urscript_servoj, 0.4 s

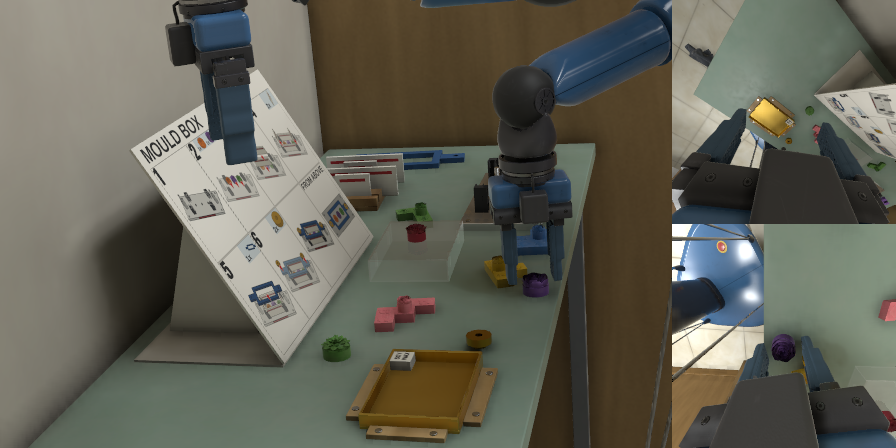R joints -18 -25 105 0 -81 -57, 259 -156 32, -1 0 -100, 96 -26 -1, 45. L joints -19 44 66 0 -110 19, 637 22 307, 0 0 -100, 0 -100 0, 94. Torso joints 845. Base. Camera 771 1067 565, -20 -93 -32, -96 24 -10
servoj([-0.3182, -0.4303, 1.8379, 0.0024, -1.4137, -0.9866]) # right
rq_move(134) # right
servoj([-0.3348, 0.7719, 1.1535, 0.0001, -1.9255, 0.3354]) # left
rq_move(0) # left
set_torso([0.845])
set_base([0.000, 0.000, 0.0000])

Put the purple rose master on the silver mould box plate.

servoj([-0.3190, -0.4143, 1.7628, 0.0023, -1.3537, -0.9860]) # right
rq_move(140) # right
